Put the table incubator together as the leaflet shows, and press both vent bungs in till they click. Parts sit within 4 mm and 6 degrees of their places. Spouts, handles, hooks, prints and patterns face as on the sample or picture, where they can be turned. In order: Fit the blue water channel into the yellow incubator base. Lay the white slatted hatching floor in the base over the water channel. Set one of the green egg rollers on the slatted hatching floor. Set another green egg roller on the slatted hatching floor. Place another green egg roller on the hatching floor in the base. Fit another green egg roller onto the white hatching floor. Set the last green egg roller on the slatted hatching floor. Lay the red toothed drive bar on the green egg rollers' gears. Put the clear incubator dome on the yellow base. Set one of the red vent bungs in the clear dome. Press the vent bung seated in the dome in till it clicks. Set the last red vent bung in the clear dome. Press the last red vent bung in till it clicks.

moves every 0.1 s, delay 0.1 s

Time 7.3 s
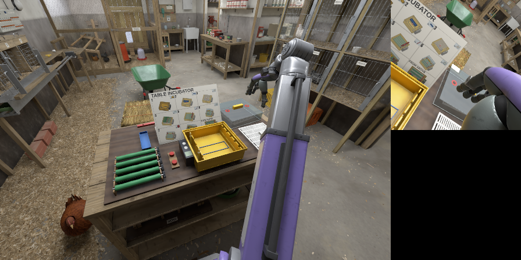C538 R568577404500600500471500596093t515490622i521603619m504605623r487605619l472601598e572542360

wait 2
Ri501500500r500493502l500498501
Ri502500500m501500500r500464501l501481507
Rm502500500r501442485l504457503
Rm502500500r503440464l509440482
Ri501500500r504463462l509453467
Rr503485473
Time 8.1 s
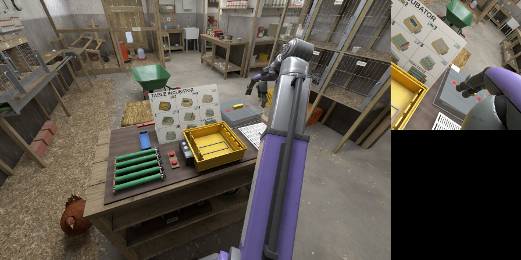C538 R568577404500600500471500596093t515490622i523603619m506605623r489546606l475557602e572542360

Rr501498490l502495488
Rr500499495l502499498
R500498500l501499498
R500494500r500499497e500494500
R500488499e500488500
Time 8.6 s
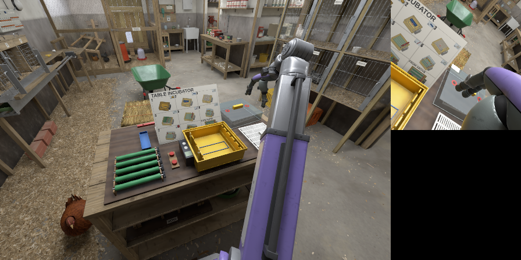C538 R568577404500600500471500596093t515490622i524603619m506605623r491532580l481533574e572542360

R500482499l501500498e501483499
R500478499e500479500
R500474500e501475500
R500474500e500474500
R500477499e500477500
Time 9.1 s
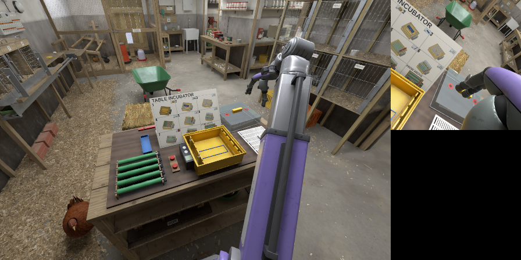C538 R564574403500600500471500596093t515490622i524603619m506605623r491531578l481532571e569539359

R500477499e500477500
R500477500e500477500
R500475500e500476501
R500476499e500476500
R501477499e500477500
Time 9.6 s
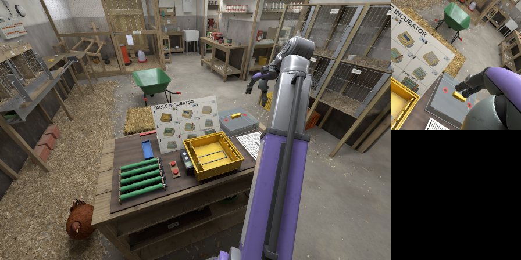C538 R565573399500600500471500596093t515490622i524603619m506605623r491531578l481532571e570538355

R501476500e500477501
R500478500e500478500
R500478499e500479500
R500477499e500478500
R500476500e499476500
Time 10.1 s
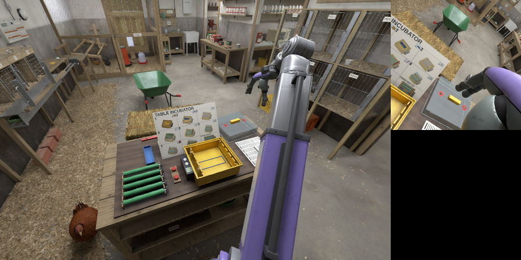C538 R565574404500600500472500596093t515490622i524603619m506605623r491531578l481532571e569540360

R500477500e500478501
R500478499e500478500
R500480499e500480499
R500484500e500484500
R500490500e500490500
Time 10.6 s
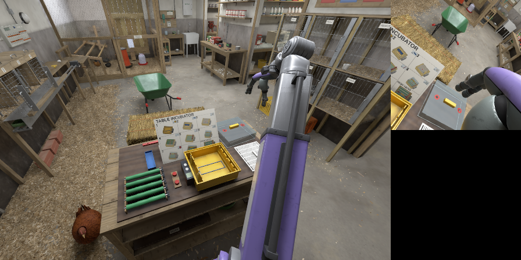C538 R569576404500600500472500596093t515490622i524603619m506605623r491531578l481532571e573540360

hold
hold
hold
B501505504
B504517513
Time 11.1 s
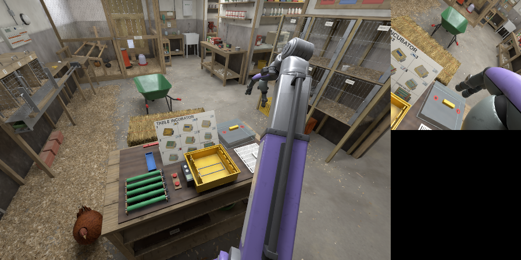C538 R562573404500600500471500596093t515490622i524603619m506605623r491531578l481532571e566539360

B508532524
B511544533
B512549537
B511547536
B509538530
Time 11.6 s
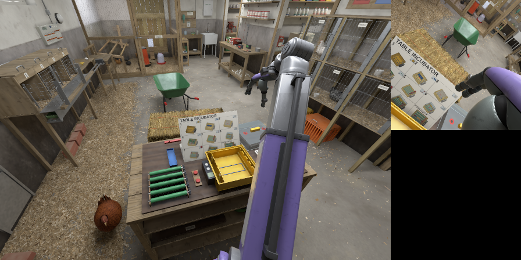C538 R559571404500600500470500595093t515490622i524603619m506605623r491531578l481532571e568537359

B505522518
hold
hold
hold
hold
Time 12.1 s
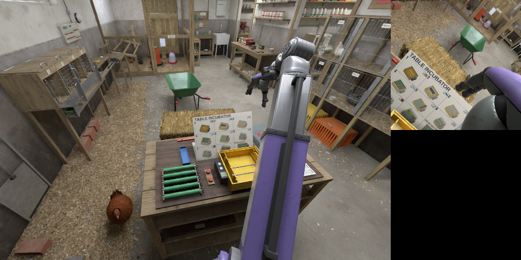C538 R566574401500600500471500596093t515490622i524603619m506605623r491531578l481532571e570539357

R498499499
hold
hold
R497498501500502500500t500501500m500499500
R493498502500504500500t500505500i500496501m500496500
R485506506500508500500t500508500i500493502m500492500
